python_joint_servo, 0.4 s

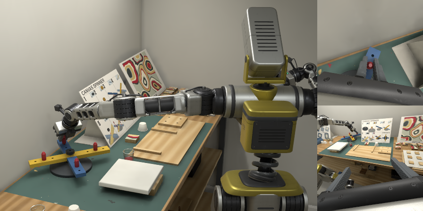R joints 46 38 -18 94 -67 87 -57, 465 -139 275, 0 94 -34, 99 4 11, 110. L joints 89 106 -109 59 -65 36 -21, 254 810 90, 50 37 -79, 59 -81 0, 16. Torso joints 388. Base. Camera -1421 424 877, 94 -2 -35, -2 -100 1
right.servo_j([0.799, 0.669, -0.308, 1.632, -1.168, 1.513, -0.986])
right.gripper.move(0.110)
left.servo_j([1.545, 1.857, -1.907, 1.035, -1.141, 0.625, -0.365])
left.gripper.move(0.016)
torso.move(0.388)
base.move(0.000, 0.000, 0.000)

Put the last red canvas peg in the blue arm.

left.servo_j([1.553, 1.850, -1.936, 1.027, -1.118, 0.609, -0.379])
left.gripper.move(0.000)
